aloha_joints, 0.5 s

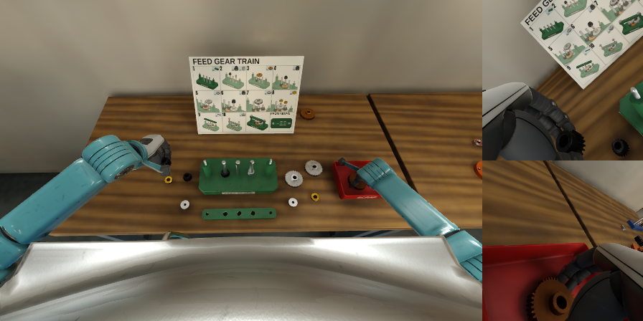R joints 3 39 -23 86 0 -66 85, 385 -447 20, -1 0 -100, 56 -83 -1, 58, tips 15 10 124, 24 82 125, 6 83 125. L joints 10 44 -35 128 14 -79 50, 382 225 183, 0 0 -100, -100 -1 0, 21, tips 15 -27 124, 24 -63 125, 6 -63 126. Torso joints 516. Base. Camera 86 -1 696, 50 -1 -87, -1 -100 0
[0.180, 0.774, -0.609, 2.229, 0.243, -1.379, 0.879, 0.22, 0.015, -0.027, 0.124, 0.024, -0.063, 0.125, 0.006, -0.063, 0.126, 0.045, 0.678, -0.400, 1.493, -0.008, -1.155, 1.483, 0.60, 0.015, 0.010, 0.124, 0.024, 0.082, 0.125, 0.006, 0.083, 0.125, 0.516, 0.000, 0.000, 0.000]

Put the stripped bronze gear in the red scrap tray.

[0.181, 0.774, -0.609, 2.231, 0.244, -1.380, 0.879, 0.06, 0.017, -0.044, 0.119, 0.022, -0.051, 0.121, 0.006, -0.058, 0.124, 0.039, 0.692, -0.391, 1.529, 0.005, -1.181, 1.475, 0.70, 0.015, 0.004, 0.124, 0.024, 0.088, 0.126, 0.006, 0.088, 0.125, 0.516, 0.000, 0.000, 0.000]
